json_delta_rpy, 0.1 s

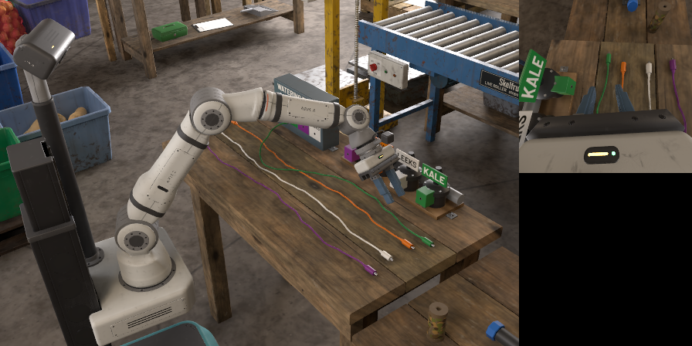R 677 -316 930, 18 -61 -77, -96 -29 0, 36. Base. Camera -128 -1329 1834, 33 77 -54, 90 -43 -7

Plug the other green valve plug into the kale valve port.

{"arm": {"position": {"x": 1.9, "y": -19.2, "z": -8.0}, "rotation": {"roll": 0.0, "pitch": 0.1, "yaw": -2.6}}}
